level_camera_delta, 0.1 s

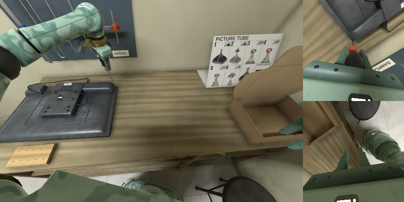R 370 293 99, -1 100 0, -20 -1 -98, 30. L -231 341 483, -9 99 9, -69 -13 71, 35. Base. Head 11 53. Camera 1260, 0 80 61, 100 0 0

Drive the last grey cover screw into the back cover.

R500500501 L499497500500512501465 B500500500
